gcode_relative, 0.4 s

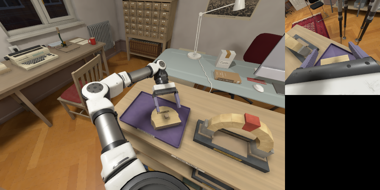R 645 -6 181, -74 -40 -54, -48 88 0, 100. Base. Camera 250 22 618, 70 19 -68, 26 -97 0

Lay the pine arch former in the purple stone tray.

G91 G1 X-0.1 Y0.0 Z-1.8
